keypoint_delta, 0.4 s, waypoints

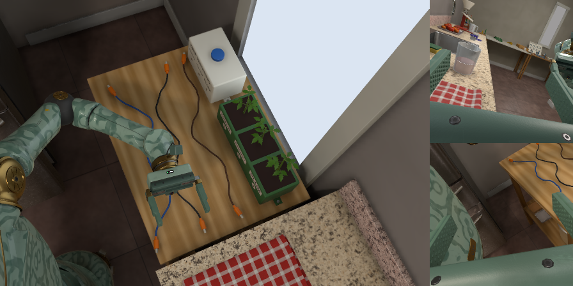R -141 1114 -16, -15 30 94, 98 16 10, 110. L 21 1097 241, 34 -18 -92, -94 -14 -32, 110. Base. Camera 1460, 8 93 36, 100 -9 0

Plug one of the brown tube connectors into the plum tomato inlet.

R500500500 L512530490508527494503540502
